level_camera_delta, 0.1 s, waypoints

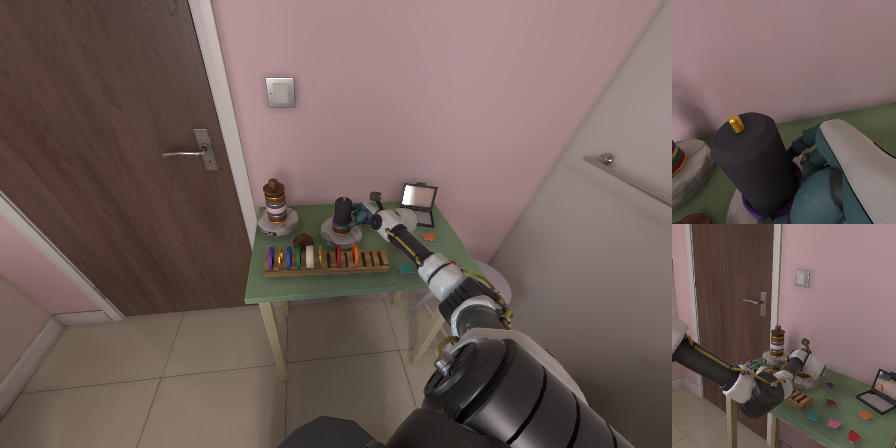R 61 575 685, -78 62 11, 14 0 99, 43, tips 15 7 125, 15 85 126, 6 45 62, -10 42 56, -22 42 51. Head -41 38. Camera 650, 3 66 75, 100 -4 0

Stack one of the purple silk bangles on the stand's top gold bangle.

R500501500500499500486t500501500i500499500m500500500r501499501l501499500 E502499
